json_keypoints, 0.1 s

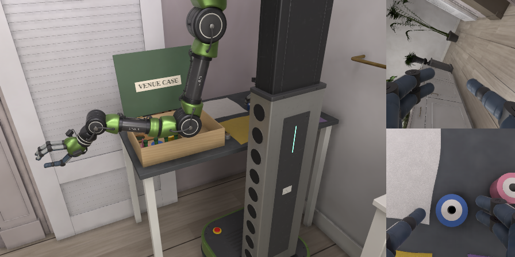R 428 -270 48, 50 5 -87, 9 -100 0, 69, tips 0 -44 145, 12 42 146, -12 43 146. L 192 843 145, 3 98 -21, 31 -21 -93, 44, tips 0 31 146, 12 -30 147, -12 -30 147. Base. Camera -848 729 715, 80 -38 -46, -45 -89 -4
{"right": {"points": [368.5, -276.2, 151.6, 423.9, -226.0, 47.8, 432.1, -314.7, 47.4], "thumb": [0.0, -43.6, 145.2], "index": [11.5, 42.5, 146.4], "middle": [-11.5, 42.8, 146.3]}, "left": {"points": [189.2, 725.6, 171.2, 202.0, 836.0, 115.9, 182.6, 849.5, 175.0], "thumb": [0.0, 31.0, 145.5], "index": [11.5, -29.8, 146.5], "middle": [-11.5, -29.8, 146.5]}, "base": [0.0, 0.0, 0.000]}

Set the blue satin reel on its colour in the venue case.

{"right": {"points": [370.6, -275.1, 138.4, 426.2, -225.4, 34.2, 434.1, -314.6, 34.4], "index": [11.5, 42.8, 146.4], "middle": [-11.5, 43.4, 146.2]}, "left": {"points": [189.4, 725.9, 170.7, 202.2, 836.3, 115.3, 182.6, 849.9, 174.9], "thumb": [0.0, 30.9, 145.5], "index": [11.5, -30.7, 146.9], "middle": [-11.5, -30.7, 146.9]}, "base": [0.0, 0.1, 0.000]}
